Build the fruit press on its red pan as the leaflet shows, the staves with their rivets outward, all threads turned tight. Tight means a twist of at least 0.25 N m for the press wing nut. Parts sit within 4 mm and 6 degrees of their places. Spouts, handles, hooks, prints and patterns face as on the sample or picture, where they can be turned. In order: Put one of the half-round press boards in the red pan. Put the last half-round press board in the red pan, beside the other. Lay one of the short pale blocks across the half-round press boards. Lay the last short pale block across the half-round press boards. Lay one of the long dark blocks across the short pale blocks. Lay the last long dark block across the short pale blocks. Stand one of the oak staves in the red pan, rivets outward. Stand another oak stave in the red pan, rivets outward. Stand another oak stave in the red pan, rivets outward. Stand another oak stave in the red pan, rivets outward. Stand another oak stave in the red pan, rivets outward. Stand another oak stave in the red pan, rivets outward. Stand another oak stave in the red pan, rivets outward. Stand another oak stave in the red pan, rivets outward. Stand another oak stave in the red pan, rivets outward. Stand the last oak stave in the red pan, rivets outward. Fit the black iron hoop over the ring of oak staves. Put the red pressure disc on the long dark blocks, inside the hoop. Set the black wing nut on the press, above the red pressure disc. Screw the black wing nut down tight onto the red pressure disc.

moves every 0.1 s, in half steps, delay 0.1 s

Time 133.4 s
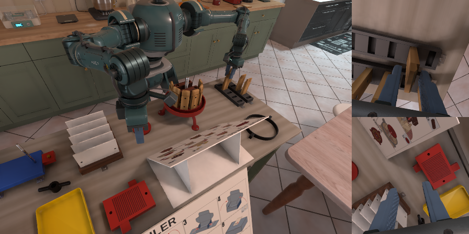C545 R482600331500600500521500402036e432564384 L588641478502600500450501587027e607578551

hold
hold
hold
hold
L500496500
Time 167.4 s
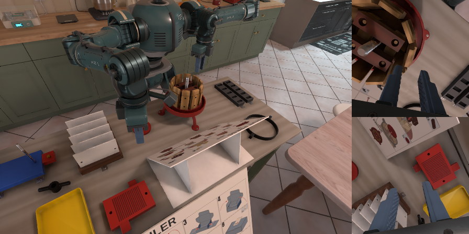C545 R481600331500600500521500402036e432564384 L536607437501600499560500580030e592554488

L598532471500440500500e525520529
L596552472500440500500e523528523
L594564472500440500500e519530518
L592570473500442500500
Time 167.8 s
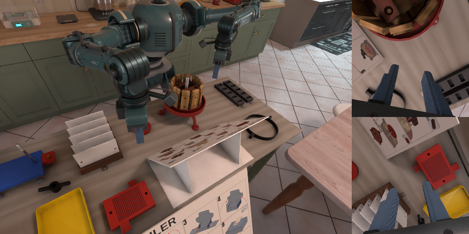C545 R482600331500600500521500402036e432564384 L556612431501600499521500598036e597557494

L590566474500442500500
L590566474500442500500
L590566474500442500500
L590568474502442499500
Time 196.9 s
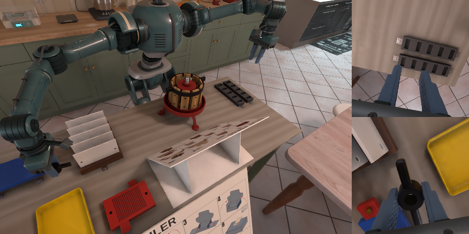C545 R410641326499600499532500405033e394582398 L602599450500600500449500586028e606556525

R578440563501490497500
R587456569502488499500
R592470571502488499500
R592476573502490499500
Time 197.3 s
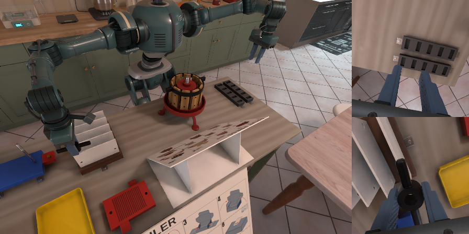C545 R426629339499600499539499408033e388580404 L602599450500600500449500586028e606556525

R591476576504490499500
R593476575504488499500
R592476573502488499500
R594476572502488499500e524490479 Le500500500
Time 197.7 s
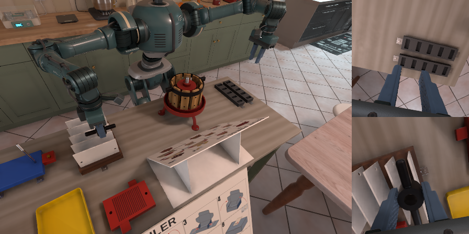C545 R445624354499600499546500411033e388580404 L602599450500600500449500586028e606556525

R592476573502488499500e529488475
R595476574501488497500e538490469
R591478576502488499500e547490466
R591476576502488499500e557484462
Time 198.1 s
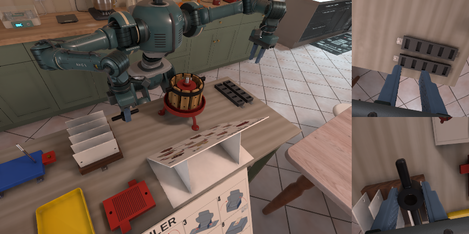C545 R464619369500600499553499415033e394578398 L602599450500600500449500586028e606556525

R590474574502490499500
R593474575502490499500
R590476572500488500500
R590476572500488500500e590476467
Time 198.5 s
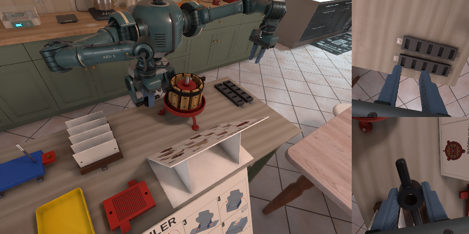C545 R483614385500600500560500420033e408575390 L602599450500600500449500586028e606556525

R590474574502488499500e597470474
R591474576502490499500
R589474574499490498500
R590474574499488498500
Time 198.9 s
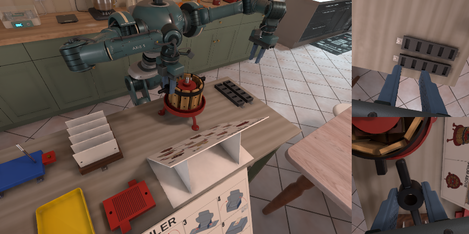C545 R503609400499600500566500425033e428570384 L602599450500600500449500586028e606556525

R588476572502488499500
R587476571502490499500e605468513
R578480563500492500500
R564486553499492498500
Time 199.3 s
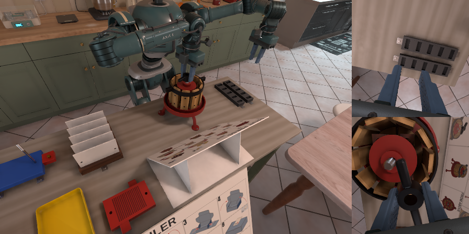C545 R521604415500600500572500431033e452564384 L602599450500600500449500586028e606556525

R543504536499494498500
R521516516
R506516506
hold
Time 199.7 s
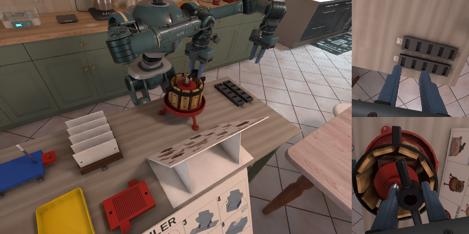C545 R529605422500600500574500433033e464562387 L602599450500600500449500586028e606556525

hold
hold
R483500506
R467504514
R461508516
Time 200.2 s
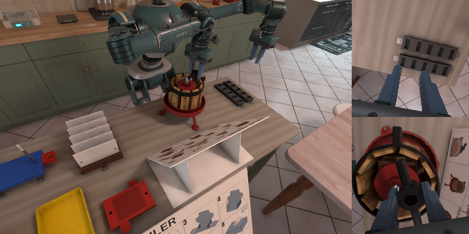C545 R528606422500600500574500433033e463563386 L602599450500600500449500586028e606556525

R465510515
R478516510
R491522503
R498522501499502503500
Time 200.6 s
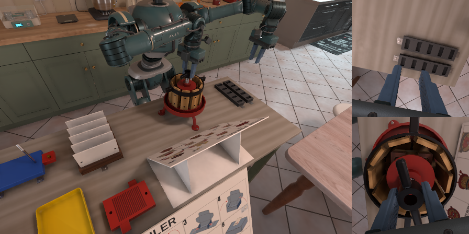C545 R521608425501600500574499433033e459564385 L602599450500600500449500586028e606556525

R500518500499504503500
R500510500500516500500
R500506500500534500500
R500506500500556500500e496490501
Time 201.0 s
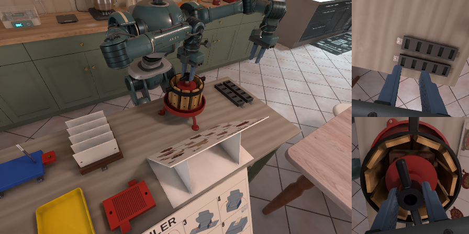C545 R521611425500600499571499429033e459566385 L602599450500600499449500586028e606556525

R500506500499574498500
R500506500499588498500
R500506500499594498500
R501506502499596498500e494484502
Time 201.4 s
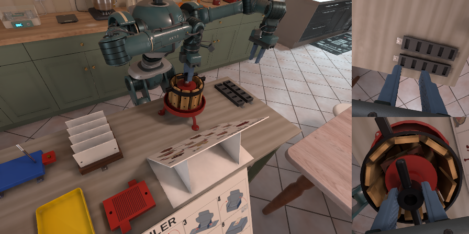C545 R521612425500600499528499404033e458563385 L602599450500600500449500586028e606556525

R501506502499598498500
R501506502499598498500
R501506502499596498500
R501506502499588498500e495484504
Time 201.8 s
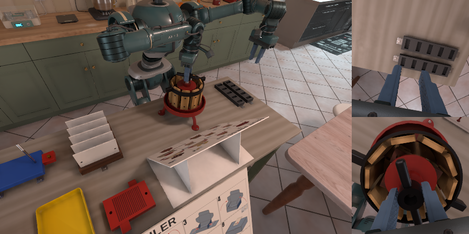C545 R521612425500600499460500409033e457560386 L602599450500600500449500586028e606556525

R501506502499576498500
R501506502499556498500
R501508504499538498540
R501506504499520498540
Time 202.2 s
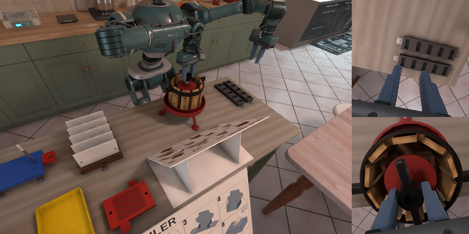C545 R521612425501600499418500442033e456557386 L602599450500600500449500586028e606556525

R501504502499508498540
R500500500499502498540
R499500498500500500538
hold
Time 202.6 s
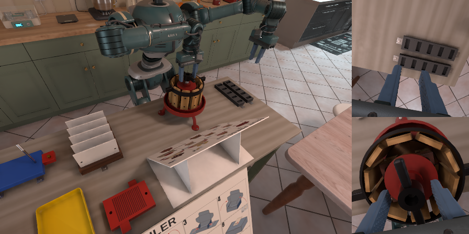C545 R521613426501600499413501450065e456557386 L602599450500600500449500586028e606556525

hold
hold
hold
hold
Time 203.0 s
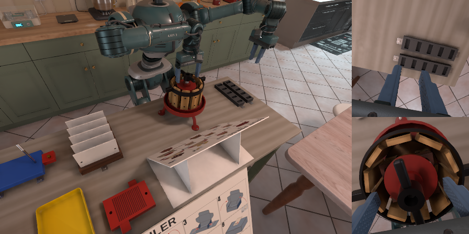C545 R521613425501600499413500450094e456557386 L602599450500600500449500586028e606556525

R500498506
R503496537
R508492569
R523494577e561476527
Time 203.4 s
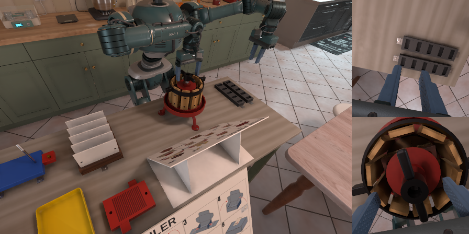C545 R521612430501600499413501450094e458557387 L602599450500600500449500586028e606556525

R542498568
R560502542
R571502519
R572502487
